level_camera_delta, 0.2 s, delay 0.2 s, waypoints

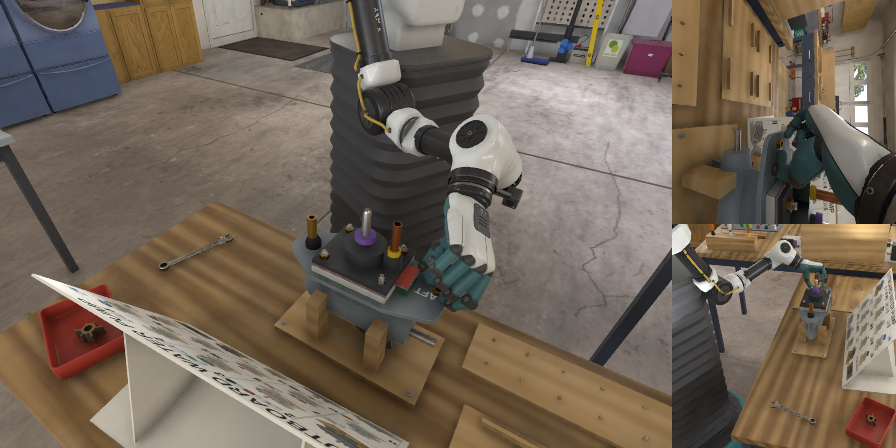R 135 389 350, -59 78 -20, 26 -5 -96, 10, tips 18 29 106, 18 65 107, 6 43 74, -10 40 66, -21 39 60. Base. Camera 562, 1 61 79, 100 -1 0

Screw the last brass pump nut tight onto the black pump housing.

R502490501500510486500t500500500i500500500m500500499l500500500 B500500500
